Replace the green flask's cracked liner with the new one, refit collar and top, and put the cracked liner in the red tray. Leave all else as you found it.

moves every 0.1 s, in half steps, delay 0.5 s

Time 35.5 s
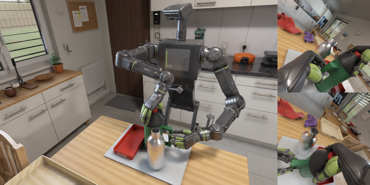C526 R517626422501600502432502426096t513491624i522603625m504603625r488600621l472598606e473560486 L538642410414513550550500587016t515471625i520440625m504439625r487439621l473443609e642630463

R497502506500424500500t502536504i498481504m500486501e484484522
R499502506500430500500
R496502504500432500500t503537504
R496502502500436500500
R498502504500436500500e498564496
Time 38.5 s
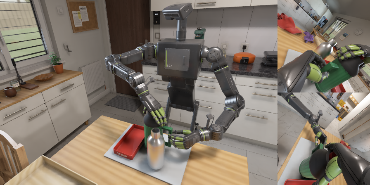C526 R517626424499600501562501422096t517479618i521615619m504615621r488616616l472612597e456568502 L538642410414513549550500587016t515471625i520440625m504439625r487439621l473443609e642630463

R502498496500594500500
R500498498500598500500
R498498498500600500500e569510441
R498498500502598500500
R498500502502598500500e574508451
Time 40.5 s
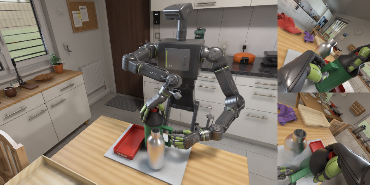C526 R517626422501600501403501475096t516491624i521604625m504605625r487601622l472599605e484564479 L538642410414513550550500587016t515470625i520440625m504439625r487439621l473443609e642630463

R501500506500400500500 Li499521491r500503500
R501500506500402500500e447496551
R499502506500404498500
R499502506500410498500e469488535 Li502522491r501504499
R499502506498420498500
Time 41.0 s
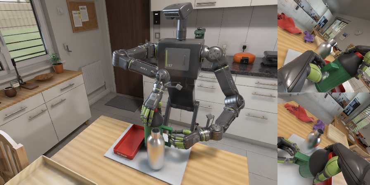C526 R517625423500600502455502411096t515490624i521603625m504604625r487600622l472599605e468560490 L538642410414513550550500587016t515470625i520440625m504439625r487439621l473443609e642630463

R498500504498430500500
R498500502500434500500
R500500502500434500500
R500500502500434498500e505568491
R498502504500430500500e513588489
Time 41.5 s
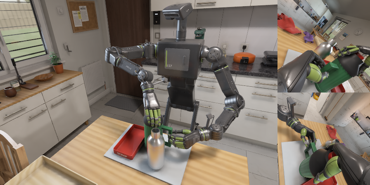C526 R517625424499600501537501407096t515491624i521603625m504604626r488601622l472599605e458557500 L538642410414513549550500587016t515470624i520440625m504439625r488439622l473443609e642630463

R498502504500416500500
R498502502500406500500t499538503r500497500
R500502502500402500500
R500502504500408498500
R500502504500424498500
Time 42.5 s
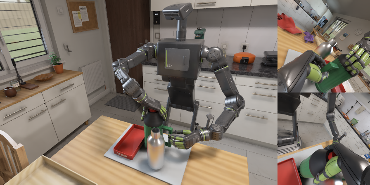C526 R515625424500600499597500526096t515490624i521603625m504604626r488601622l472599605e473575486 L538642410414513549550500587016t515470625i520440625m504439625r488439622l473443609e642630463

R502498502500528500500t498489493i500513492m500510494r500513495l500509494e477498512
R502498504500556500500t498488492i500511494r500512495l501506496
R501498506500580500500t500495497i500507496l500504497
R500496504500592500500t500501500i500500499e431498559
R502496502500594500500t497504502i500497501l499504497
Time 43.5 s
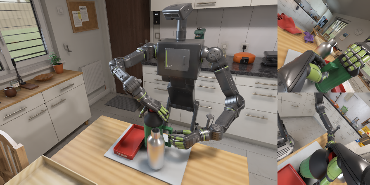C526 R516626424498600501595502468096t514479617i521615619m504616620r488616617l473608600e461574496 L538642410414513549550500587016t515470625i520440625m504439625r488439622l473443609e642630463

R502496500500574500500l499501499
R500498500500580500500
R500498498500586500500
R500498496500592500500l500502498e536498458
R500498496500596500500
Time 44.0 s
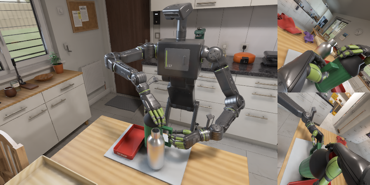C526 R517626424499600501549501413096t515479618i521615619m504616620r488616617l472612596e456567502 L538642410414513549550500587016t515470625i520440625m504439625r488439622l473443609e642630463

R500498498500598500500
R498498500500598500500
R496498500500598502500e571508447
R496498500502598500500i500499501m500499501r500498501l499501499
R498498502502588500500t500511506i500488506m500489506r500487505l499491506e568490459
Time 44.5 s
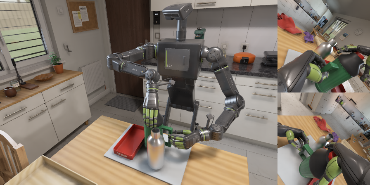C526 R517626423500600502469502405096t515479618i521615619m504616620r488616616l473610598e464567493 L538642410414513549550500587016t515470625i520440625m504439625r488439622l473443609e642630463

R498500504502574500500e559464466
R496496502500546502500i500487505m500488504r500489504e538466480
R498498504500520500500t500510502i500502499m500490501r500493501l500496502
Rt500508502i499498501m500500499r500499500l500501500
Rt501522503i499492502m500498500r500501500 Lt505466486i499521491m499506498r500505498
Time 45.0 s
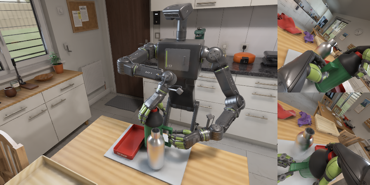C526 R517626422502600501406502466096t515480619i521613621m504614621r488613618l473607600e482569480 L538642410414513549550500587016t515470625i520440625m504439625r488439622l473443609e642630463

Rt501534503i499483504m500493501
R498498502500484500500m500491501
R498498502500460500500t501537503i499478505m500484501r500494500l500496502 Li502523490
R498498502500434500500i499477505e460480520
R500498504500416502500r500495501
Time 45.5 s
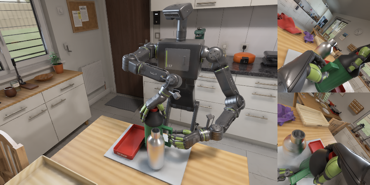C526 R517626422501600501401501486096t515491624i521606624m504605624r488602621l472601604e487565478 L538642410414513550550500587016t515470624i520440625m504439626r488439622l473443609e642630463

R501500506500406502500r500496501
R503500506500402500500e432486549
R503500506498402500500
R501500506498402500500t498539503i499479504m501487501r501498500
R501500506500402500500e450496549
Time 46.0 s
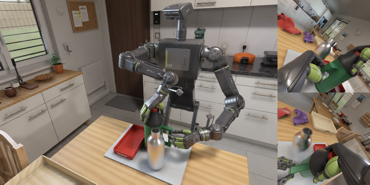C526 R517625422501600502417502445096t516491624i521604625m503603625r487600621l472598605e478561482 L538642410414513550550500587016t514471625i516440625m503439626r487439622l473443609e642629463

R501502506500404500500
R498502504498414500500e475484531
R498500504498424498500
R498500502498432498500 Lt505465485m501505498r500503499
R498500502498434498500
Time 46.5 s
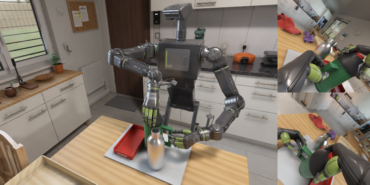C526 R517625423500600502494502400096t516491624i521604625m503603625r487600622l472598606e461559496 L538642410414513550550500587016t514471625i516440625m503439626r487439622l473443609e642630463

R498500502500434500500t498538503i500480504r501496501e498552498
R500500502500434500500e505578493
R498502502500426498500e519584484
R498502502500412498500 Lt504466485
R498502504500404498500r500498500
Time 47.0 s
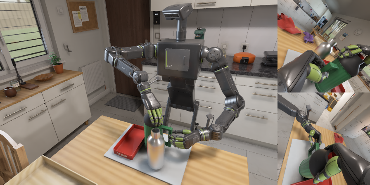C526 R517625424499600501561501421096t515491624i521604625m504603625r487600622l472598606e457560501 L538642410414513550550500587016t514471625i516440625m503439625r487439622l473443609e642630463

R500502502500402498500
R500502502500412498500
R502502502500428498500t498536503i499481504r500497500
R502502504502454500500t499517503i499491502m500494500r500499500
R502502504502478500500t500499500i500501500m500501500r500501500
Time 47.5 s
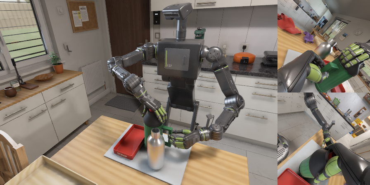C526 R516625424499600500599501484096t515491624i522604625m504603625r488600622l472598606e464575494 L538642410414513549550500587016t514471624i516440625m503439625r487439622l473443609e642630463

R502502504500488500500t500498499i500502499m500503500r500503500l500502498
R502500504500492500500t500497499i500504498m500505499r500505500l500505497
R502500504502510500500t499491495i500511494m500512494r500514495l500513492e494494503
R500500502502538500500t498489493i500513492m500510495l500512493
R500498502500566500500t498489492i500514491r500510495
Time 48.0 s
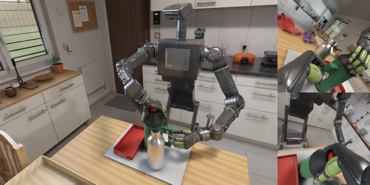C526 R516625424500600499592501538096t516489623i522604625m504603625r487600622l472598606e477575483 L538642410414513549550500587016t514470624i516440625m503439625r487439622l473443609e642630463

R500498504498586500500t501495496i500505496m500502499r500504498l500503498
R502496504498594498500t499501501i499500500l500502499e431494559
R502496504500594498500t498503502
R504496502500588498500t501503502
R504498500498580500500t503501501
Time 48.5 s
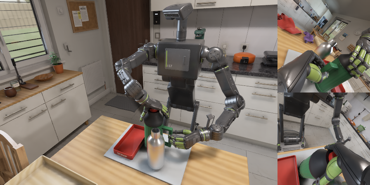C526 R516625424499600500599501515096t515477617i522615619m504615621r487614617l472611598e471575488 L538642409414513549550500587016t514470624i516440625m503439626r487439622l473443609e642630463

R504498500500576500500t501501500
R502496502500572498500
R502496500500572498500
R502498500500576500500e509496489 Le498500498
R502498498500582500500
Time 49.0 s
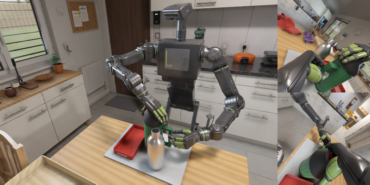C526 R517625424499600500577501436096t515478618i521616619m504615620r487616616l472611597e457570501 L538642410414513549550500587016t514470624i516440625m503439626r487439622l473443609e642630463

R500498496500588500500
R500498498500592500500
R500498498500596500500e553504447
R500498498500598500500
R498498498500600500500
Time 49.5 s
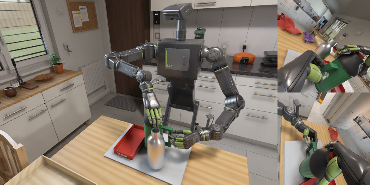C526 R517625424499600502516502401096t515479618i521615619m504615620r487616616l472611597e458567500 L538642410414513549550500587016t514470624i516440625m503439626r487439622l473443609e642630463

R496500500502600500500e572512449 Lt504466486m500506497
R496500502502596500500t500503503i501494504m500495503r500496503l500493505e576490451
R498500504502582502500t500510506i500487507m500487505r500489505l500490506e566466460
R498498502502566502500i500486506r500488505e556458473
R498496502500540500500t500513504i500489503m500488502r500488503
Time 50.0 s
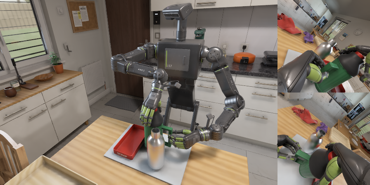C526 R517625422501600501432501426096t515479618i521615619m504615620r487616616l472611597e472569487 L538642410414513549550500587016t514470624i516440625m503439626r487439622l473443609e642630463

Rt500504501i500499500m500503499r500497501
R498500504t501514503i500496501m500501499l500501500
Rt501527503i499488503m500496500
R500498504500496500500t501533503i499482504m500493501
R500498502500478500500i499481504m500493501
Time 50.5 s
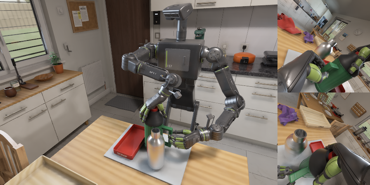C526 R517625422501600501401501486096t514488623i521603625m504604625r487604621l472601603e487563478 L538642410414513550550500587016t513470624i516440625m503439625r487439622l473443609e642630463

R498498500500452500500t500535502i498474504m500486502r500493500l500495503e473482513
R498498502500426500500m501485502
R500498504500406500500t500536503r500495501
R503498506498398500500t500535503i499478504m501489501r501496501e430482547
R503498506498398500500t499534503i499480503m501490501
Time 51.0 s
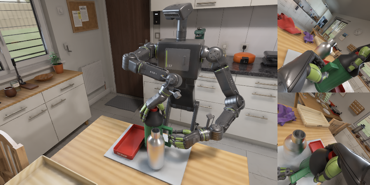C526 R517625422501600501402502479096t515494624i522605624m504606624r487604622l472602603e486563478 L538642410414513550550500587016t514470624i516440625m503439625r487439622l473443609e642630463

R503498506500398500500t500537503i499479504r501498500
R503498506498400500500i499478504e443498554
R501498506498408500500t499536503i499479504
R501500506498416500500r501497501e473484533
R500500504498424500500
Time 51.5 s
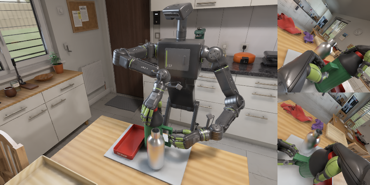C526 R517625423501600502452502413096t515491624i521603625m503604625r487600622l472597606e469558489 L538642410414513550550500587016t514470624i516440625m503439625r487439622l473443609e642630463

R500500502500430500500t500537503i499477504
R498500502500434500500
R498498502498434498500e494548501
R498500502498430500500e500580496
R498500502498426500500t501539503r500498500e513590487
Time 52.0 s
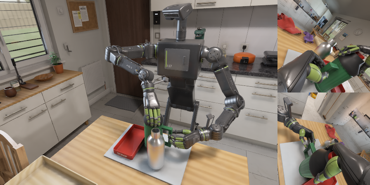C526 R517625424499600502533502406096t514491624i521603625m503604625r487601622l472597606e458555500 L538642410414513550550500587016t514470624i516440625m503439625r487439622l473443609e642630463

R498500504500420500500e530580475
R498500504500408500500
R498500502500402500500
R500500502498410500500
R500498504500428498500
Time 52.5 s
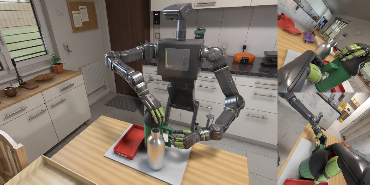C526 R517624424499600501583501445096t514490624i521603625m504603625r487600622l472597606e458570500 L538642410414513549550500587016t514470625i516440625m503439625r487439622l473443609e642630463

R500494504500450500500
R500490502500468500500
R500488502500482502500
R500490504500490502500
hold
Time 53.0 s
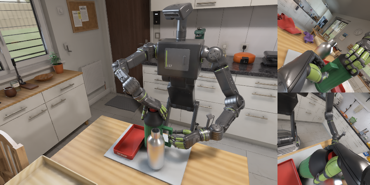C526 R516624424500600500598500521096t515490624i522603625m504603625r487600622l472597606e473576487 L538642410414513549550500587016t514470624i516440625m503439625r487439622l473443609e642630463

Rm502490501r500497501
hold
hold
R500470504
R500442504e499464494
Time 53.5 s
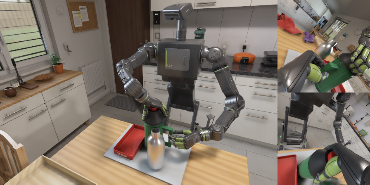C526 R516623424500600500593500537096t515491624i522603625m504603625r487601622l472597606e477575483 L538642409414513549550500587016t514470624i516440625m503439625r487439622l473443609e642630463

R496424504
R492420505500504500500 Lt503466486i504522491r500504499
R476434506500514500500
R457460510500524500500 Li501520492
R443488515500532500500 Li494510496r500505498
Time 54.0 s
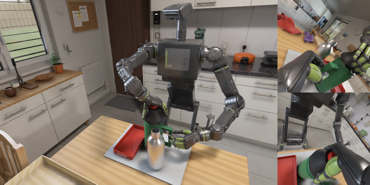C526 R516617424500600500593500538096t514491624i522603625m504604625r487601622l472597606e477571483 L538642410414513550550500587016t514470624i516440625m503439625r487439622l473443609e642630463

R439510516500536500500 Lt501465485i493509497
R437522516500536500500e450514545 Li496515494
R439524516500536500500t502538503i497477503r501497500e452510549 Li497518494r501505498
R439524514500536500500
R439528514500536500500
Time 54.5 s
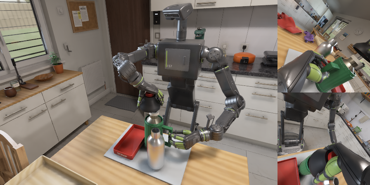C526 R508603425500600500598500522096t514491624i522603625m504604625r487601622l472597606e469565488 L538642410414513550550499587016t515471625i525440626m502439625r486439622l473443609e642630463

R439530516500536500500
R439530516500536500500
R439534514500536500500
R439536514500536500500
R439540514500536502500e478512544
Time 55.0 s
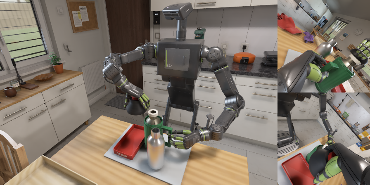C526 R491611429499600500599501487096t515491624i521603625m504604625r487600622l472597606e456569502 L538642410414513549550500587016t515469624i524438626m502438625r485438622l473443609e642630463

R439544514498536502500e480510542 Lt502468486i496519493r502506498
R441548514498536500500
R441550516500536500500
R441554514500536500500 Li498520492
R439556514500536502500
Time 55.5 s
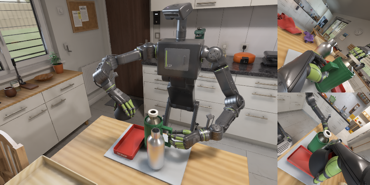C526 R474621432499600501588501453096t515491624i521603625m504604625r487600622l472597606e449574515 L538642410414513549550500587016t515469624i524438626m502438625r485438622l473443609e642630463

R439554514500536502500
R439556514500536500500
R443564513498536500500e498518516
R449572511498532502500
R463576510500524502500t500537503m501490501r501496501
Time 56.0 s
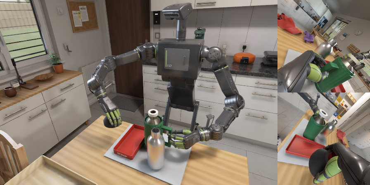C526 R457636436499600501567501426096t515491624i521603625m504604625r487600622l472597606e445579525 L538642410414513549550500587016t515469624i524439626m502438625r487438622l473443609e642630463

R478576506500514500500
R490564503
R498546502
R502524502
R502504502500502502500
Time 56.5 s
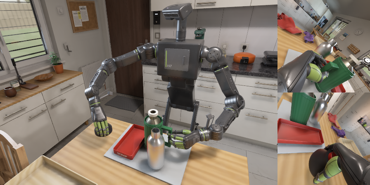C526 R442655439499600502542502409096t515491624i521603625m504604625r487600622l472597606e445586529 L538642410414513549550500587016t515469624i524439626m502438625r487438622l473443609e642630463

Lt503468486i496521491m502507498
hold
hold
hold
R504496500
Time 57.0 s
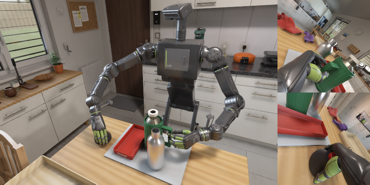C526 R441667439499600502539502408096t515491624i521602625m504604625r488600622l472597606e448592527 L538642410414513549550500587016t515469624i524439626m502438625r487438622l473443609e642630463

hold
hold
hold
R502498502
R502504502
R502508502
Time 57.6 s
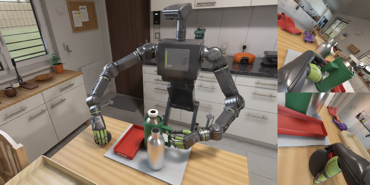C526 R441666439499600502539502408096t515491624i521602625m504604625r488600622l472597606e448592527 L538642410414513549550500587016t515470624i524439626m504438626r487438622l473443609e642630463

R502508500
R500506500 Lt504468486i496522490r501507498
R502506502
R502508504
R500508502
R500506502
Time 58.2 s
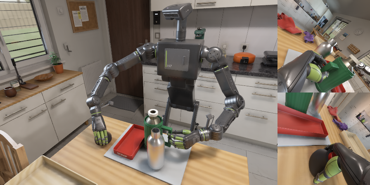C526 R441668439499600502539502408096t515491624i521602625m504604625r488600622l472597606e448593527 L538642410414513549550500587016t515470624i524439626m504438626r487438622l473443609e642630463

R502496502
hold
hold
hold
hold
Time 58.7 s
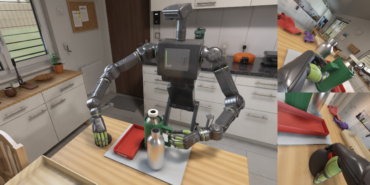C526 R441670439499600501538502408096t515491624i521602625m504604625r488600622l472597606e449594526 L538642410414513550550500587016t516470625i525440626m504439625r487439622l473443609e642630463

Lt504467486i495522490
Rt499529503i499482503m501492500r500497501
Rt500511502i499493501m500497500r500499500
Rt500499500i500501500m500501500r500501500l500501500
R502494502t500498499i500503499m500503500r500503500l500502499
Rt500496499i500504499m500505499r500505500l500504498 Li494523490r501507497
R500494502t500488493i499512493m500514492r501511495l500514491
Rt503482488i499515490m500516490r500515492l500518487
Rt501486492i500512493m500511493r500512493l500515489 Lt503465486i490523489
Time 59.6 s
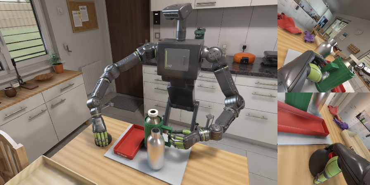C526 R441670439499600502539502408096t515490623i521602625m504604625r487600622l472597606e449594526 L538642410414513550550500587016t516471625i525440626m504439625r487439622l473443609e642630463

R502498502t500493496i500508495m500505497r500509494
Rr500506496l499506495
Rt500501500i500501499 Li499521490r501505498
Rt499501499 Li501520491
hold
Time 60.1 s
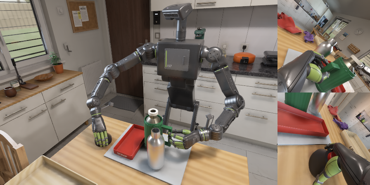C526 R441670439499600502539502408096t516474615i521616617m504619617r488614617l473610598e449594526 L538642410414513550550499587016t518472625i530442625m504440625r487440621l473443609e642630463

R502498502 Li498522490r501504498
hold
Rt501499500 Li501520491
Li504519492r500503499
R502486502t501496498i500503498m500503498r500503498l499503497
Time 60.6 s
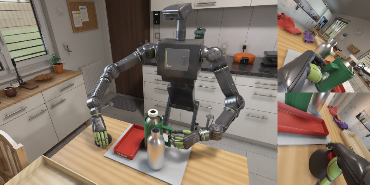C526 R441670439499600502539502408096t515472614i521621615m504621616r487622612l472618592e449594526 L538642410414513550550500587016t516472625i521441625m504440625r488440621l473443609e642630463

R502462502m500503497
R502438502i500502498
R502422502 Lt504466486i501521491
R508416501498498500500
R522414500496494502500
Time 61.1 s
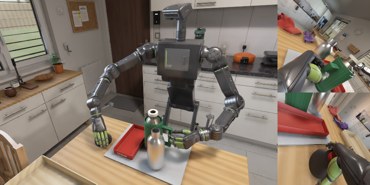C526 R441670439499600502539502408096t515472614i521621615m504621616r487622612l472618591e449593527 L538642410414513550550500587016t515471625i518441625m504440625r488440621l473443609e642630463

R540418498494490505500e485458515
R562424498493486509500e488460517 Li496522490
R576430499489482511500
R582434498487480511500
R584434496487480511500
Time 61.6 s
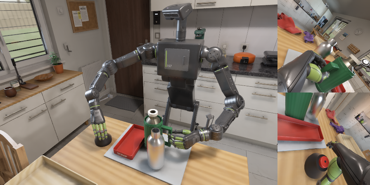C526 R442651439498600500540501408096t515469612i521624612m504624613r487625610l471621589e444584532 L538642410414513550550500587016t517471625i523441625m504440625r488440621l473443609e642630463

R584436496489480513500 Lt501465485i493522489
R584438498489478513500
R586442498487478511500
R588446496485478511500 Li501521491
R592450495485476513500e507482467 Li503520492
